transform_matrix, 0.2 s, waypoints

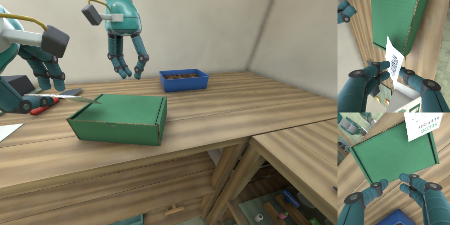R 536 -54 162, -1 1 -100, 73 68 0, 22, tips 0 -20 146, 12 19 147, -12 19 146. L 451 103 164, 62 5 -78, -76 27 -59, 14, tips 0 16 146, 12 -15 147, -12 -15 147. Base. Head -21 34. Camera 190 -32 250, 77 -30 -56, -36 -93 0
right matrix: -0.684 0.729 -0.012 0.536 0.729 0.684 0.008 -0.054 0.014 -0.003 -1.000 0.162; gripper: 0.022; thumb: 0.000 -0.020 0.146; index: 0.012 0.019 0.147; middle: -0.012 0.019 0.146
left matrix: -0.182 -0.762 0.621 0.451 -0.963 0.267 0.045 0.103 -0.200 -0.589 -0.783 0.164; gripper: 0.014; thumb: 0.000 0.016 0.146; index: 0.012 -0.015 0.147; middle: -0.012 -0.015 0.147
base: 0.000 0.000 0.000
head: -0.370 0.597

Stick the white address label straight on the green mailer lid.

right matrix: -0.604 0.797 -0.011 0.556 0.797 0.604 0.010 -0.062 0.014 -0.003 -1.000 0.148; thumb: 0.000 -0.020 0.145
left matrix: -0.183 -0.763 0.621 0.454 -0.963 0.267 0.045 0.074 -0.200 -0.589 -0.783 0.164; middle: -0.012 -0.015 0.146
